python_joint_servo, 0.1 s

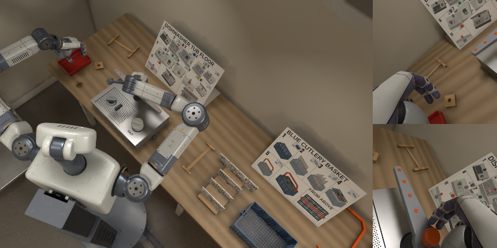R joints 107 22 -105 105 66 -67 78, 553 7 169, 0 -1 -100, 98 22 0, 38, tips 15 20 124, 24 74 126, 6 73 125, -10 41 66, -22 39 59. L joints 122 67 -118 99 101 -53 2, 576 329 218, 0 0 -100, -88 47 0, 46, tips 15 -16 124, 24 -78 125, 6 -77 125, -10 -40 66, -21 -39 59. Torso joints 699. Base. Camera -139 -394 1478, 41 7 -91, 34 -94 8
right.servo_j([1.867, 0.380, -1.837, 1.836, 1.155, -1.171, 1.369])
right.gripper.move(0.038)
right.move_thumb(0.015, 0.020, 0.124)
right.move_index(0.024, 0.074, 0.126)
right.move_middle(0.006, 0.073, 0.125)
right.move_ring(-0.010, 0.041, 0.066)
right.move_little(-0.022, 0.039, 0.059)
left.servo_j([2.122, 1.166, -2.056, 1.726, 1.769, -0.923, 0.026])
left.gripper.move(0.046)
left.move_thumb(0.015, -0.016, 0.124)
left.move_index(0.024, -0.078, 0.125)
left.move_middle(0.006, -0.077, 0.125)
left.move_ring(-0.010, -0.040, 0.066)
left.move_little(-0.021, -0.039, 0.059)
torso.move(0.699)
base.move(0.000, 0.000, 0.000)

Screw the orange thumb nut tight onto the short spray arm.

right.servo_j([1.829, 0.480, -1.810, 1.807, 1.302, -0.919, 0.825])
right.move_middle(0.006, 0.074, 0.125)
right.move_little(-0.021, 0.040, 0.059)
left.servo_j([2.122, 1.167, -2.055, 1.724, 1.771, -0.924, 0.024])
left.move_index(0.024, -0.077, 0.125)
left.move_middle(0.006, -0.078, 0.125)
